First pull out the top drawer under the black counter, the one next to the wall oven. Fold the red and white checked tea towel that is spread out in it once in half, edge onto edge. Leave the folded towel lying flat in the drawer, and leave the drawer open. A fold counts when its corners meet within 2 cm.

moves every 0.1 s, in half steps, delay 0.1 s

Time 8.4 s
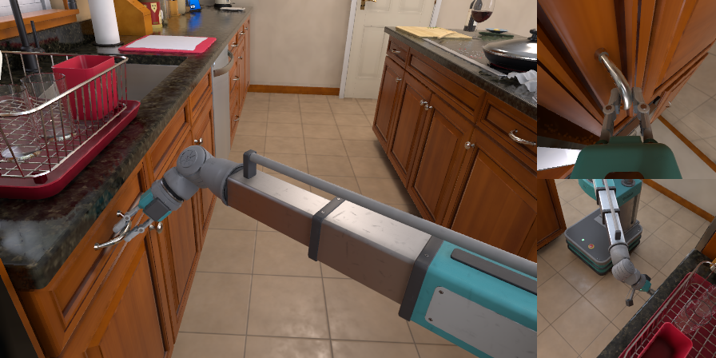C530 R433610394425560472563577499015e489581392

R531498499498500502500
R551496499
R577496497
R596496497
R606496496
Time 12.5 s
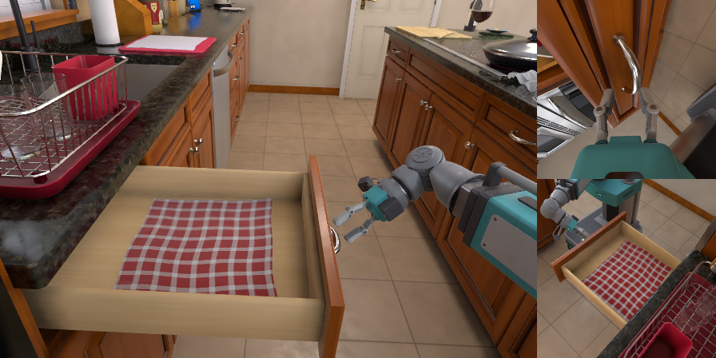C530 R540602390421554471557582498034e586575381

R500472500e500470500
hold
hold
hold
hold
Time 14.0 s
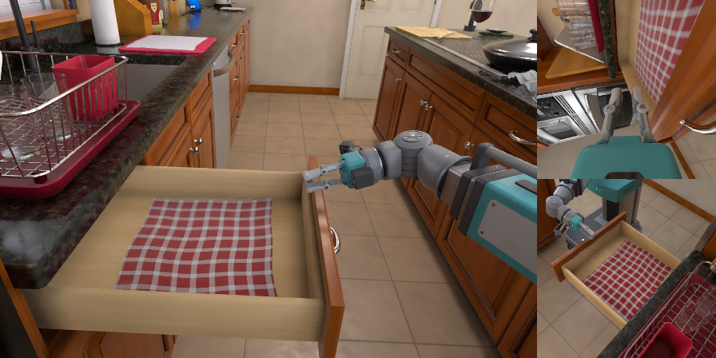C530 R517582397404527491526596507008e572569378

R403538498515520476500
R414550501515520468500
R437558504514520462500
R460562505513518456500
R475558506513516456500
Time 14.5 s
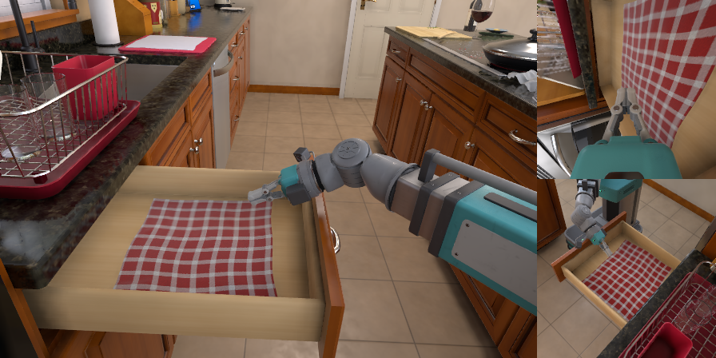C530 R495594397415552512553584512000e550569372

R483552506514514456500
R489546505516514455500
R492540502516514455500
R496534501516514455500
R498530500513512456500
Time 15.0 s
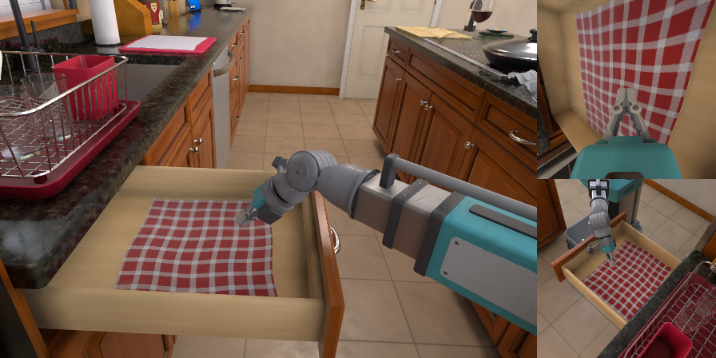C530 R491607399446578531584553512000e534569366

R498526502503510460500
R498524502496506464500
R498518502492502475500
R498512500489500486500
R502508500490500492500
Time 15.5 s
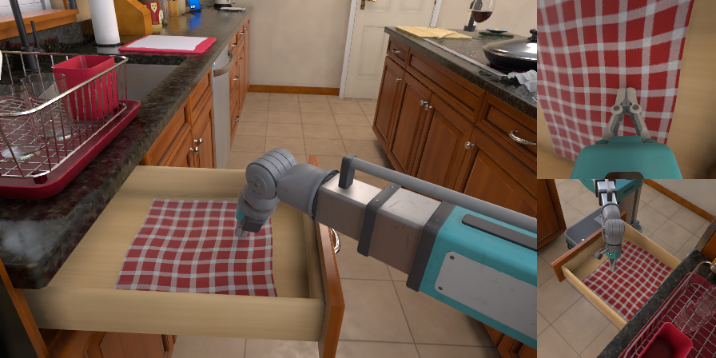C530 R491613399474591533597525507000e522569367

R500506500492500494500
hold
hold
R506502499498502500500
R514502497
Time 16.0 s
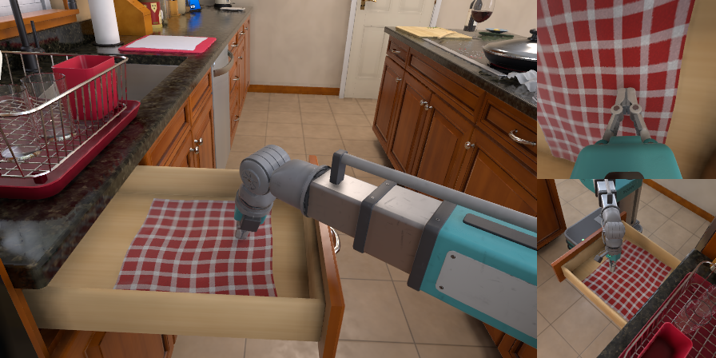C530 R491614399477593530597522506000e521569369

R523502495498504500500
R529502493498506502500
R533502492498506502500
R530502495498504500500
R520498497503502503500
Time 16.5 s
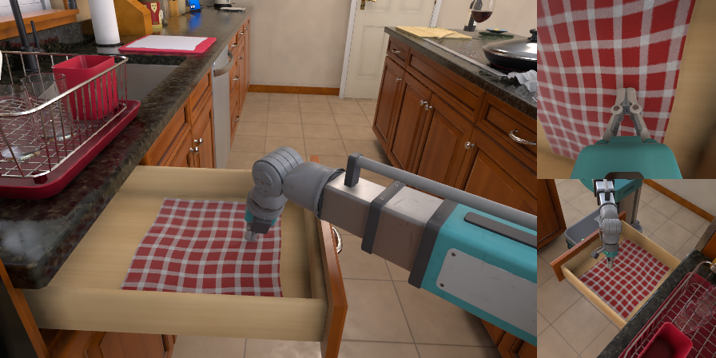C530 R496614398477593530597524502000e526569367

R510494498508502506500
R504488499512502509500
R498484500515500513510
R489484507517500511506
R478486513515500505507
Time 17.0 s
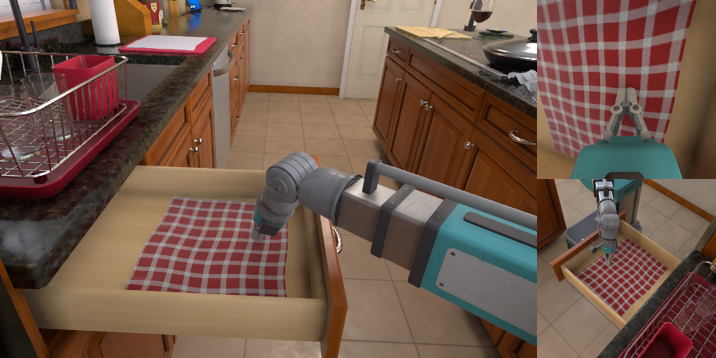C530 R499611397470587539595531503001e531569362

R468490520513500501500
R460494523510502498506
R455496527507502494500
R450498532506502492503
R443498538508502490500
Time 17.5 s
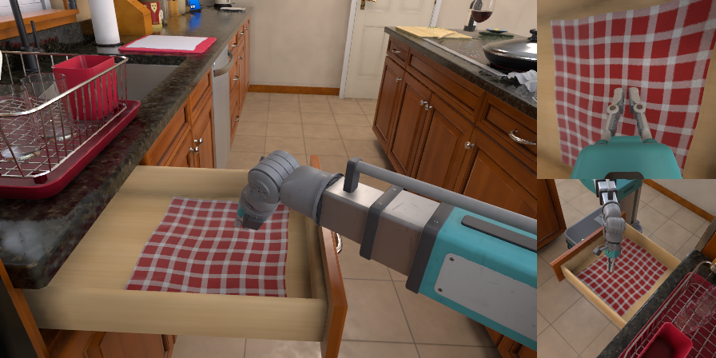C530 R488610404472583548596529505007e519569366

R435500539507502486505
R430502545505504485500
R425502548503504485506
R419502551502504483500
R419502551502504483506
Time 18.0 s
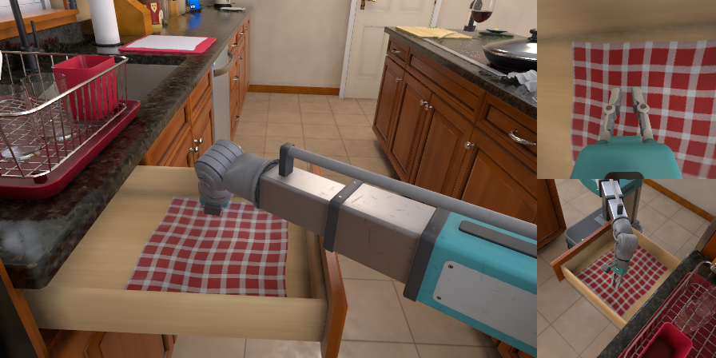C530 R472610414483584552598517503016e499569374

R419502551500502484500
R425502548500502484504
R438502541499502488500
R453500529498502492500
R477500516
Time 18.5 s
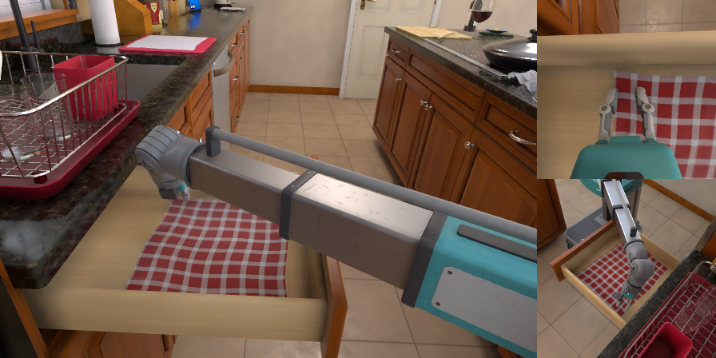C530 R451610428498585552600502501024e472569388

R493500504502500498500
hold
R500500498500500500500
R500500502
R500504508496502501500
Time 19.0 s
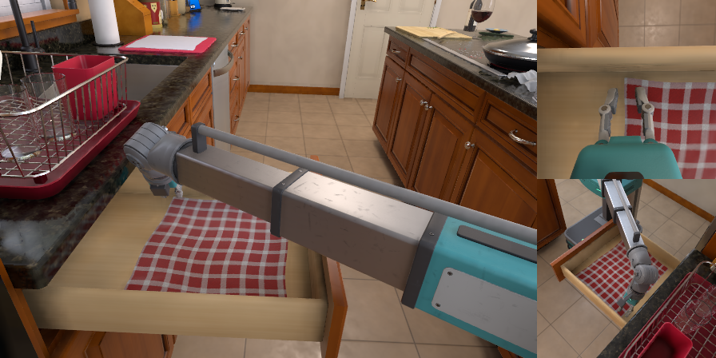C530 R448610430500585552600500500024e468569390

R501506512492504500500
R501510512487504499500
R500512510484504500500
R500510508484504502500
R501508504488502501500
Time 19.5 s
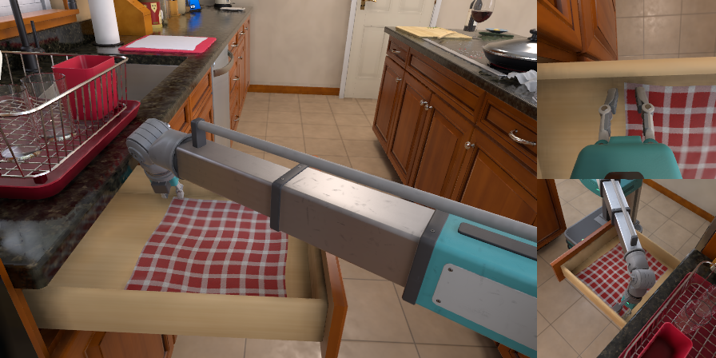C530 R448613432502590544600500497024e467569396

R500506500492500500500
R500504500494500499500
R500502500496500501500
hold
hold
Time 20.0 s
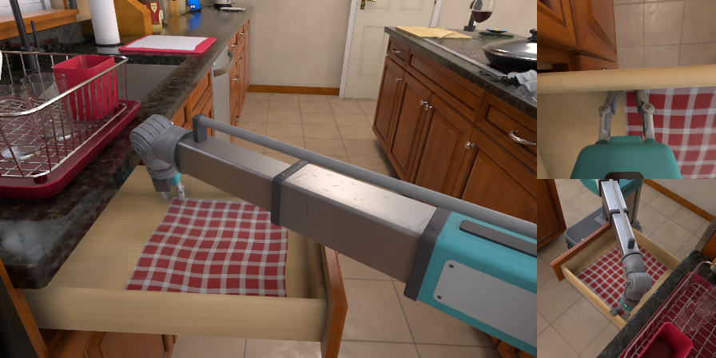C530 R448614433502593537600500496024e467569400

R502502500498500500500
R504504499496500501492
R506504501
R508502500498500500485
R508504500
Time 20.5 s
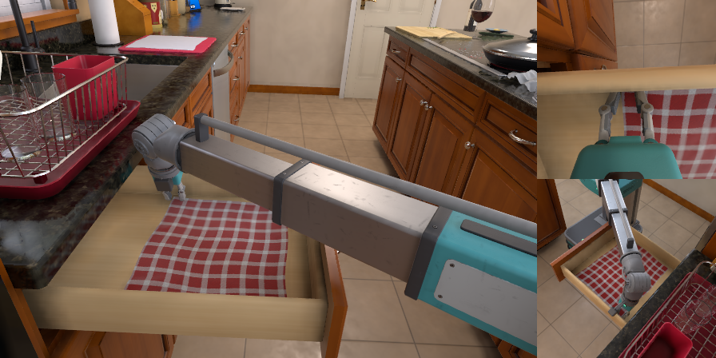C530 R450614433502593536600500497017e468569401

R506504501498500502493
R504504501498500502495
R502504500
R498502500500500500500
R498502500502500500500
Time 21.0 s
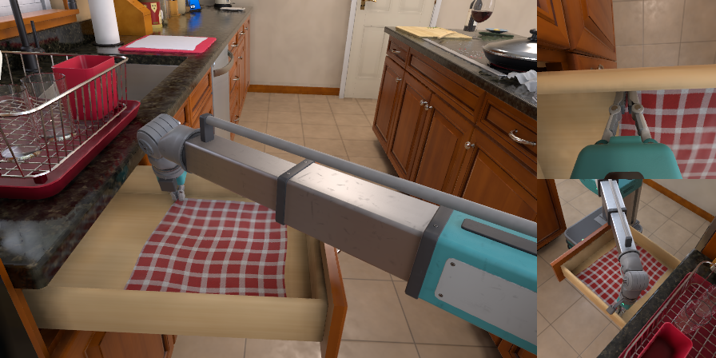C530 R451614433501593536600500497002e469569400

R498500500504500499500
R500496500508500500500
R510490498516500500500
R521482495523500501500
R529476491527500500500
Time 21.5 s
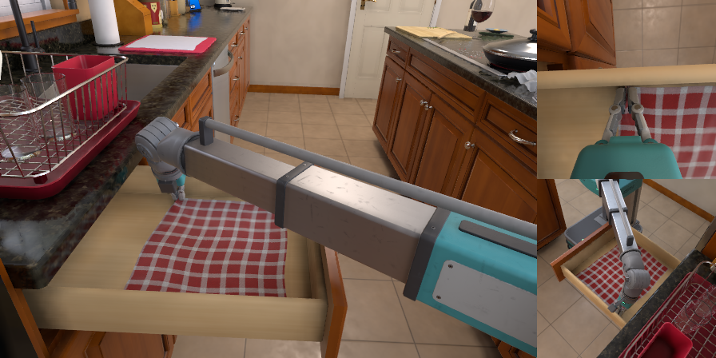C530 R452613432502589545600499497002e472569395

R529476491525500501500
R525480492520500499500
R519484496516500500500
R512490497
hold
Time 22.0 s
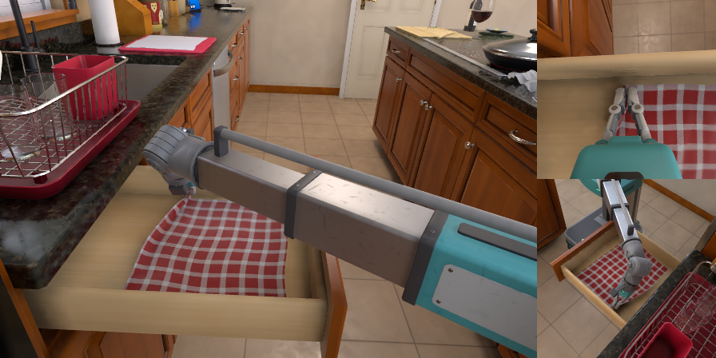C530 R459608430502579561600500497002e478569386

hold
hold
R500498500
R500488500e498490500
R500472500e498474500
R500460500e498462500
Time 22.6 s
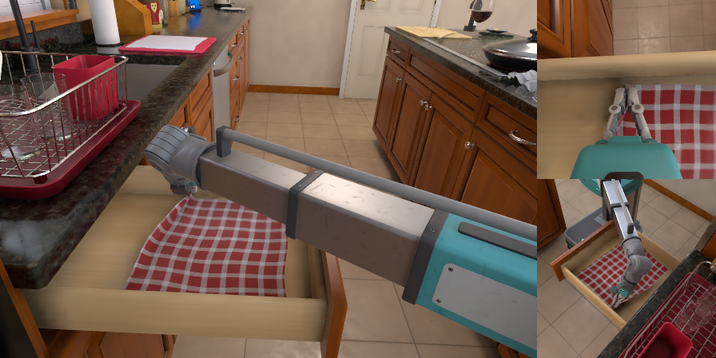C530 R459607430502579561600500497002e478568386

R500456500e498458500
R500464500e500464500
R500480500e500480500
hold
hold
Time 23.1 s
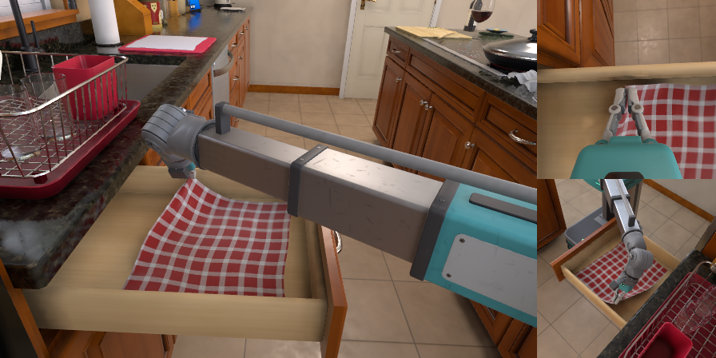C530 R459597430502579561600500497002e478559386

hold
hold
R508492500506498507500
R516486498512494516500
R524480499516492525500
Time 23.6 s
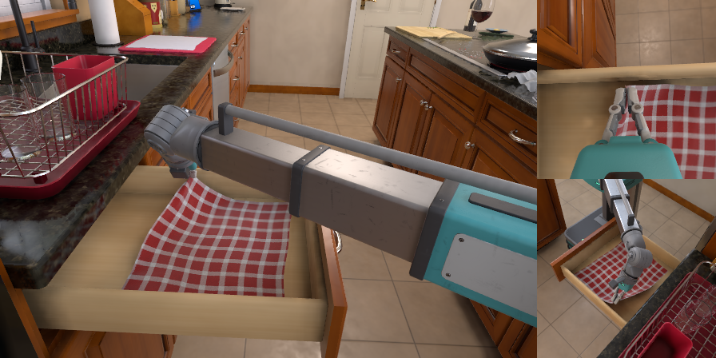C530 R460597430498577563600504498002e479559386

R529476500516488533500
R531474499513486538500
R532474497508486537500
R537476500504486534500
R543480500501486531500
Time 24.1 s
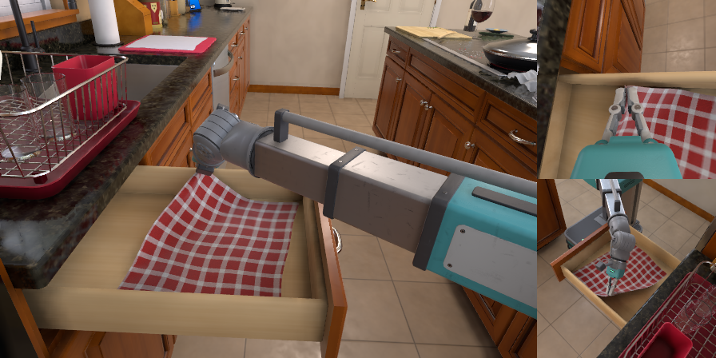C530 R469590430465564569592537512002e505559381

R555482500499490525500
R566488499498492519500
R574494500500496508500
R580502500502502498500
R580510498502508483500
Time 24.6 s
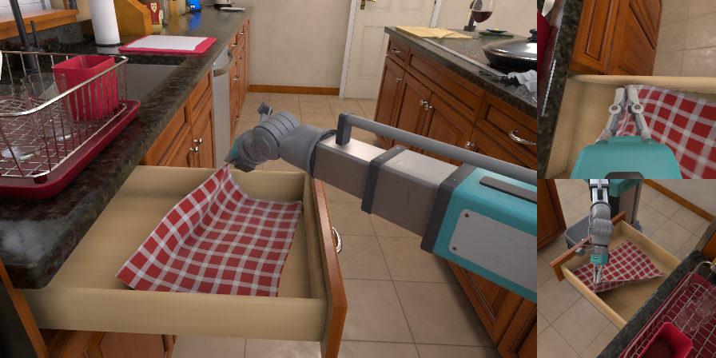C530 R485587430453558566585549517002e524559380

R578518499500512473500
R567526499496514464500
R560530501490516457500
R549532501484516456500
R543534500479514460500
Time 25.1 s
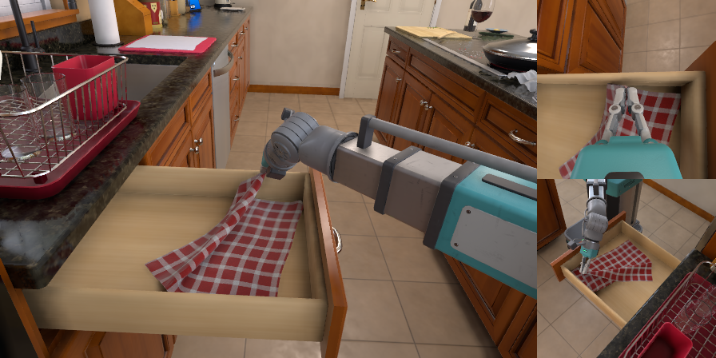C530 R504594429480571567597522505002e531559378

R537536502473512463500
R536534504468510468500
R530528504468506478500
R521518501474504485500
R512510499484502493500
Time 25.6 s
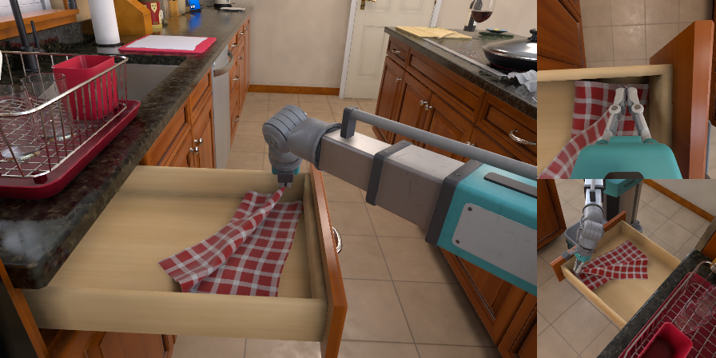C530 R514602430508589545600493495002e527559389

hold
hold
hold
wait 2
R502500502499506496500
R507500503498510492500
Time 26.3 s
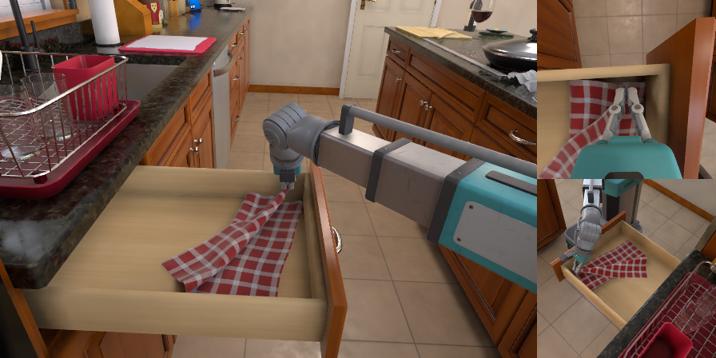C530 R515603430510590542599492494002e526559391

R509500504497514488500
R513500503494516485500
R511500504495516487500
R507500503496512491500
R504500501
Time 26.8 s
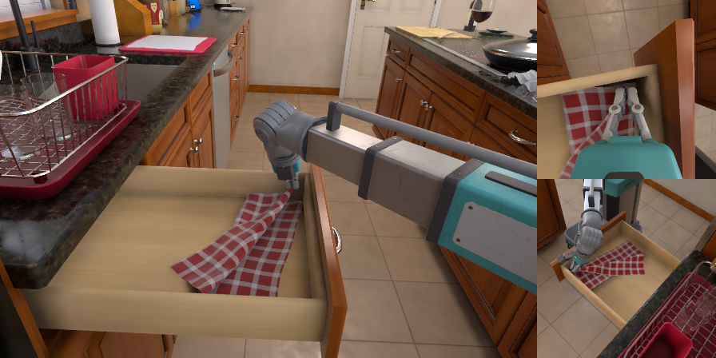C530 R518603431525590536596481482002e522559395

R502500500500502498500
hold
hold
hold
R500502500
R500514500e500514500
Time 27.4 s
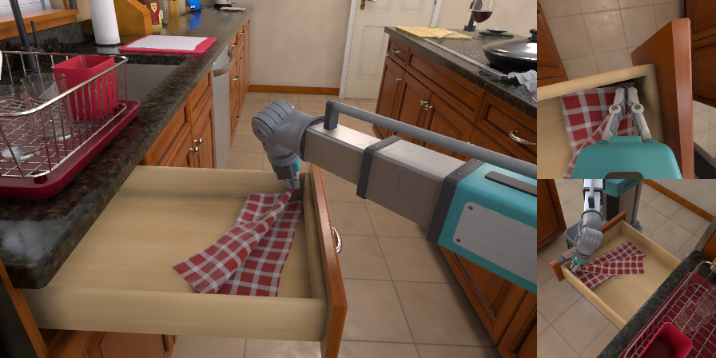C530 R518603431526590536596480481002e522559395

R500530500e500530502
R500540500e500540502
R500540500e500540502
R500530500e500530502
R500514500e500514502
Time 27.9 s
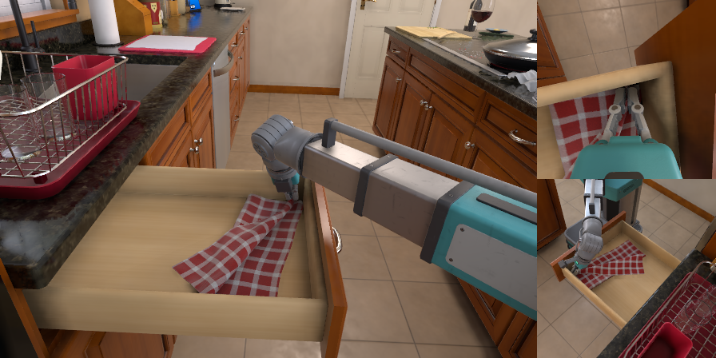C530 R518612431526590536596480481002e522568395

R500502500
hold
hold
hold
R500502500498500502500
R498504500495500503500
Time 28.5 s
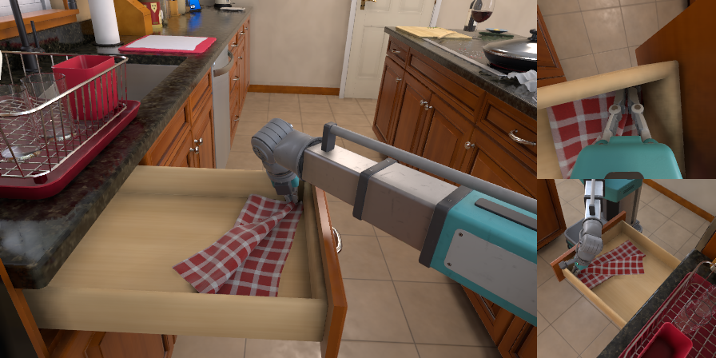C530 R518612431525590535596480481002e522568395

R498506500493500504500
R498506502493500506500
R500506500495500505500
R496504501495500503500
R486504501496496501500
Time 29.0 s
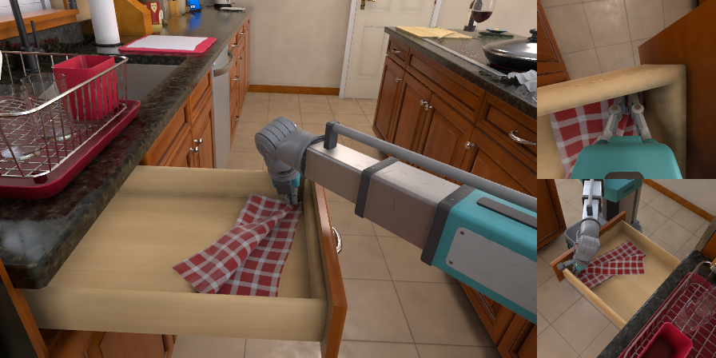C530 R518613431522593531597483482002e523568397

R473502500498490500500
R467502499498488500500
R467502499498488500500
R467502501498488500500
R471502500500490500500
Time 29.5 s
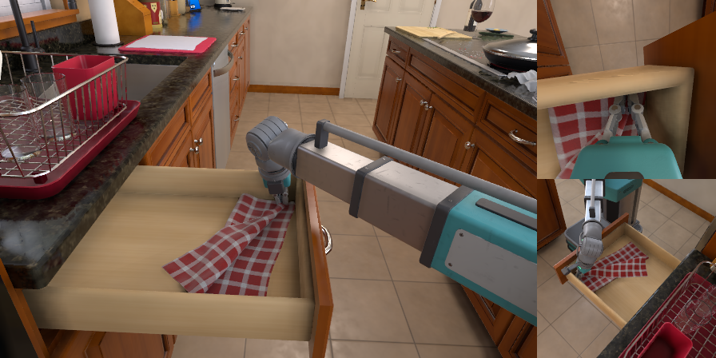C530 R511613431519593531598483491002e519568397

R482500500504494499500
R492496500508498498500
R498494498512498499500
R502490498515498501500
R505492497513498503500
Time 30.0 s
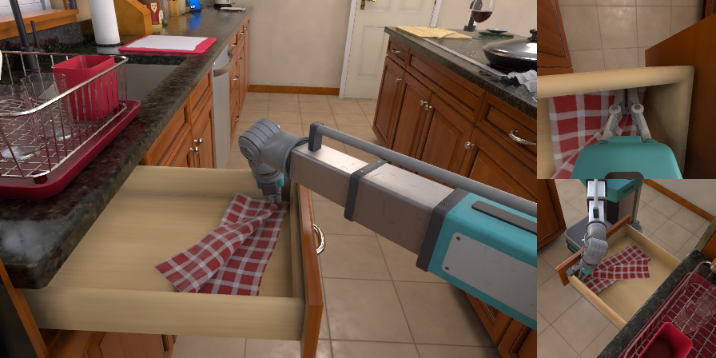C530 R508612431518590540598483493002e516568393

R508496498508498506500
R510498500504498509500
R510498500504498509500
R508498500504498507500
R506498501501498506500
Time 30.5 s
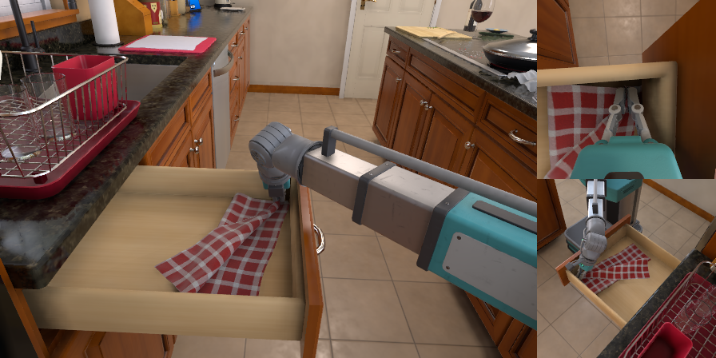C530 R511612430511589545599490494002e522568390

hold
hold
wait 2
R498500498499500496500
R494500499499502494514
R490500500498502492500
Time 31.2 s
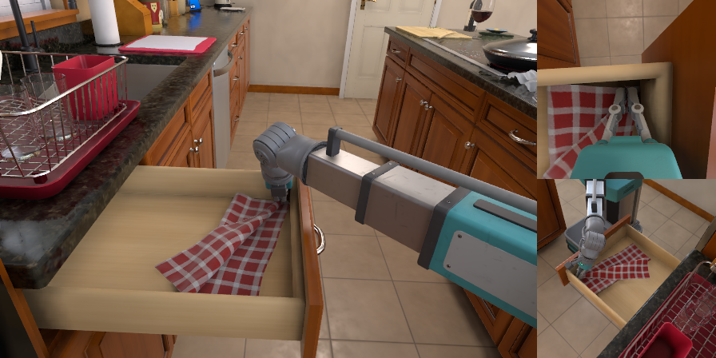C530 R511612430511589545599490495002e521568391

R490500500498502492500
R494498499502502489500
R498494500504502489500
R498490498505504485500
R497486497506506480500
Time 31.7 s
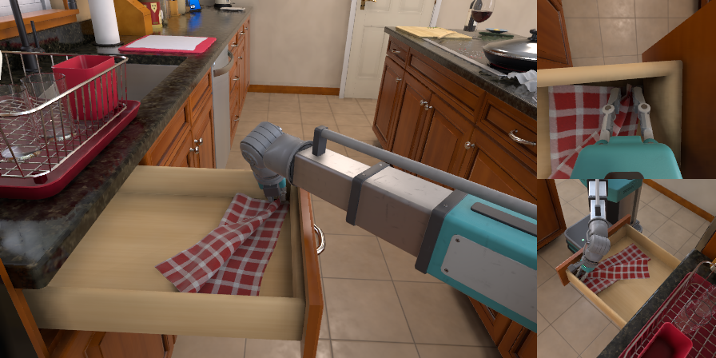C530 R509611430520587545598481492016e515568391

R495486497505506476500
R496484499502506475500
R496486499501506475500
R497486497499506478500
R498488498498504482500
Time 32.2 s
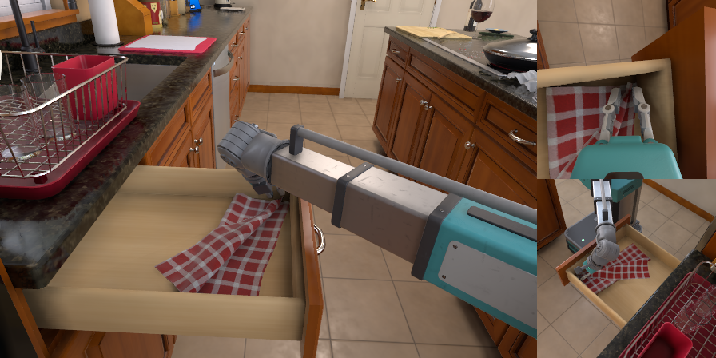C530 R508607430541579545591460486016e505568391

R498492498497504486500
R498496500498502492500
R500498500499502496500
hold
hold
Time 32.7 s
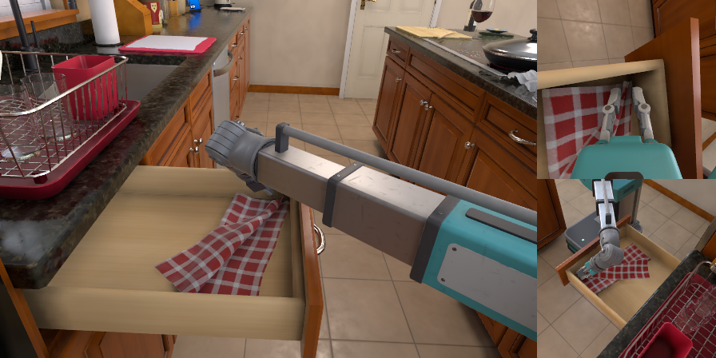C530 R508605430549576543587452485016e502568392

R498494498511496504500
R495490495520492508500
R489490486527490518500
R483490481531490528503
R480490476530492534500
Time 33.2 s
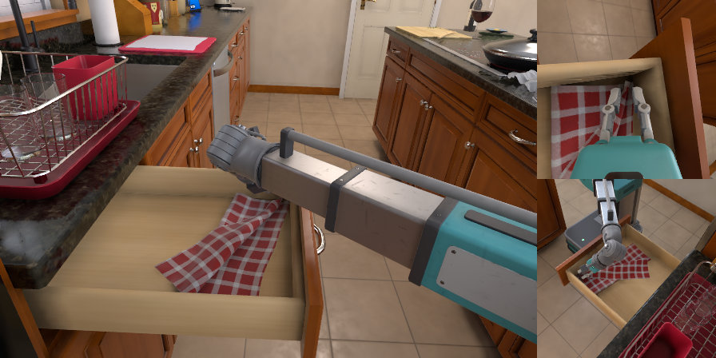C530 R506603428539572557592464483016e506568382

R478490474525490537504
R478492474521490540500
R478492474516490544500
R475494473510490545500
R473494471506490546500
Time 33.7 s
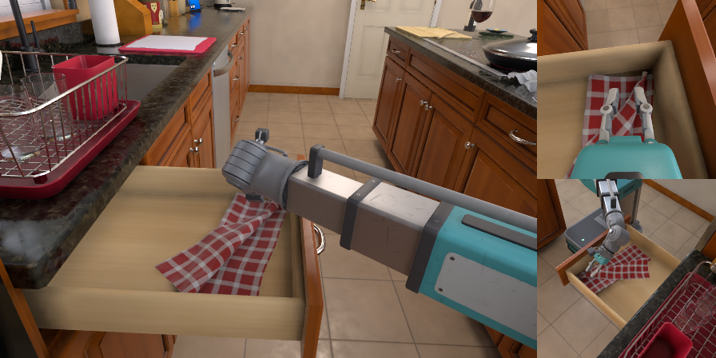C530 R499601421507567574599503487020e516568368

R470494468502492545500
R467494464496494546503
R462496459492494545500
R459498456487496544500
R454498451483498543500
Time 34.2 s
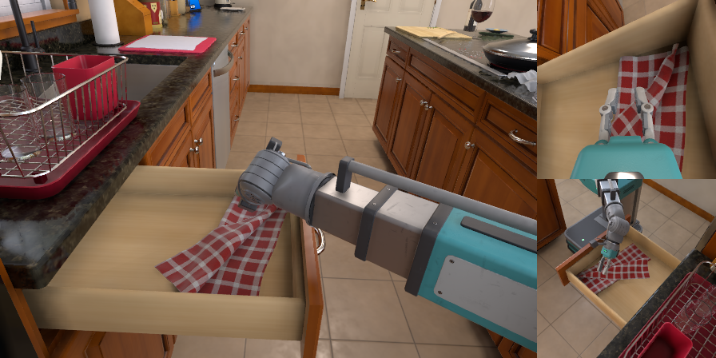C530 R490600411474565572589544492023e522568360

R449500448479500542500
R446502445474500541500
R446504443470500538500
R449504448466500532500
R455506455464498529500
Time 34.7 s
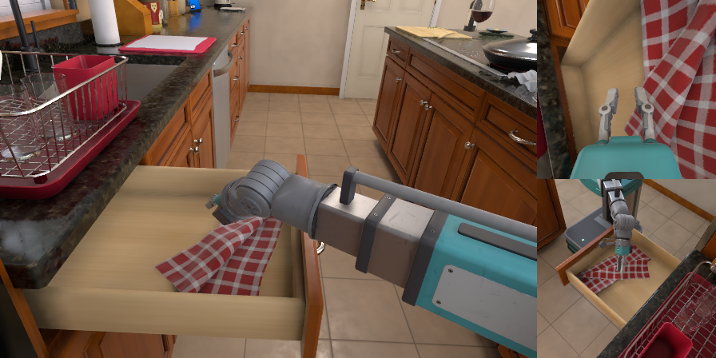C530 R476600396450565557567571477023e520568354

R461508464461496525500
R466510469457494520500
R471510472456492514500
R474510475455490510500
R475512479454490504500
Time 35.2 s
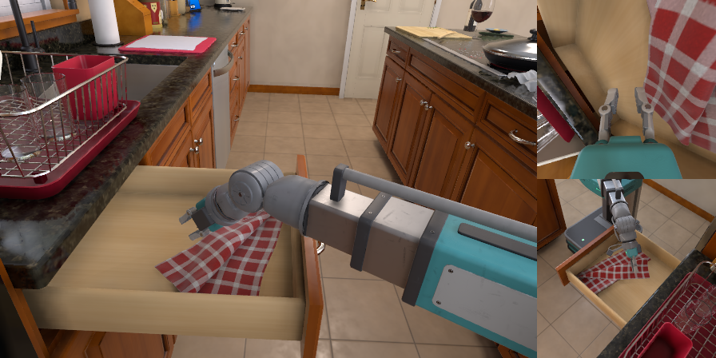C530 R466603387435570528554569452023e517568360

R478514483455490500500
R480514484455490494500
R480514486456492487500
R479514488457492481500
R478514486460492476500
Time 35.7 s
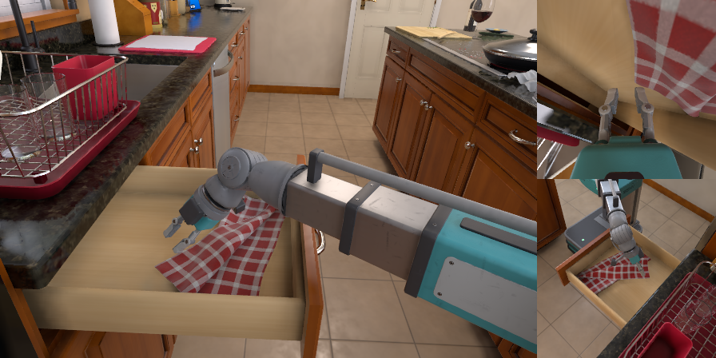C530 R460606382437578491561541432023e508568373

R478516485466492469500
R480516484472494465500
R483512488479496470500
R486510491486498476500
R492506494493498487500
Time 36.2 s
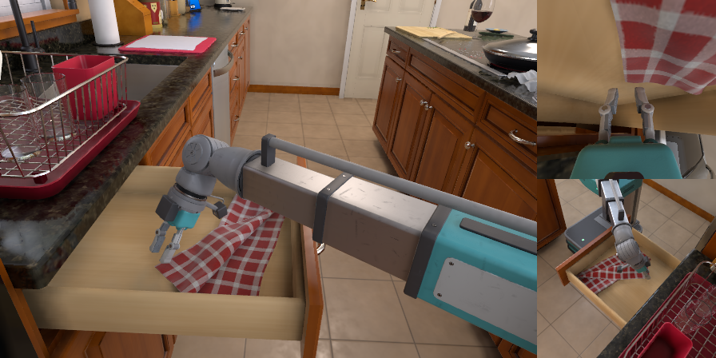C530 R455610378461586466570504429023e492568380

hold
R500500500500500500500
R500498500
R500500500502500498500
R500506500505500495500
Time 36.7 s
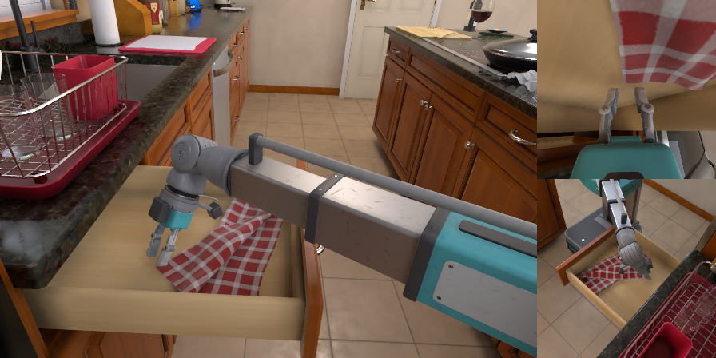C530 R454610378464586464571500429023e491568381

R500510500510500491500
R500512500512500489500
R500510500512500489500
R500510498510500490500
R500506498508500492500
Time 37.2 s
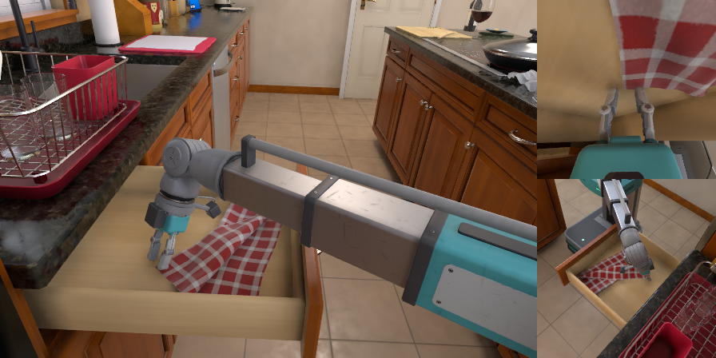C530 R454613378471591471571500429023e488568378

R500504500507500494500
R500504500505500495500
hold
hold
hold
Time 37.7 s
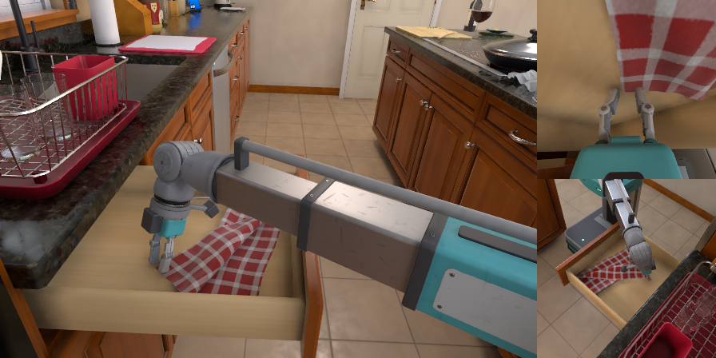C530 R454614377477594476571499429024e486568375

R500502502
R502504500502500500492
R505504497
R507502494502500500484
R506504492
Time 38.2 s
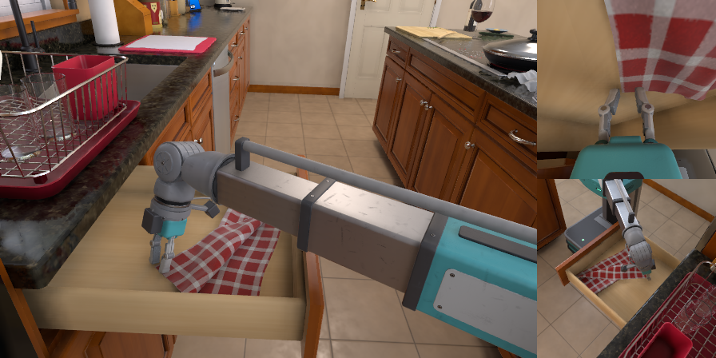C530 R455614377477594476571500429022e486568375

R505504493500500500492
R501504496500500500495
R501504496500500498495
hold
R498502498498500500500
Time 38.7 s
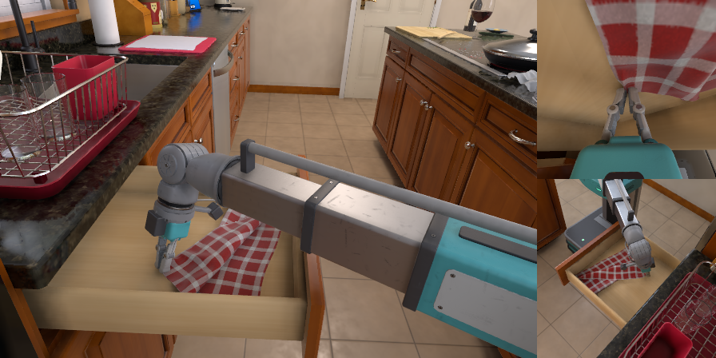C530 R456614376477594477571500429005e488568374

R498500498497500503500
R500498498493498506500
R505494497492498508500
R511490495490500510500
R517486494490500510500
